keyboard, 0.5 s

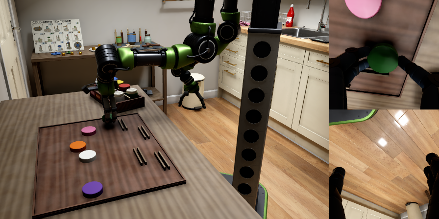R 159 648 1592, 7 99 14, -93 2 36, 126, tips 0 -75 146, 12 74 147, -12 74 147. L -210 444 986, 1 100 -3, -39 3 92, 41, tips 0 29 144, 12 -29 146, -12 -30 147. Base. Camera 1308, 0 39 92, 100 0 0

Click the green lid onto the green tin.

L> d27 r60 w88 e8 x14 thumb 0 3 2 index 0 -3 1 middle 0 -3 1
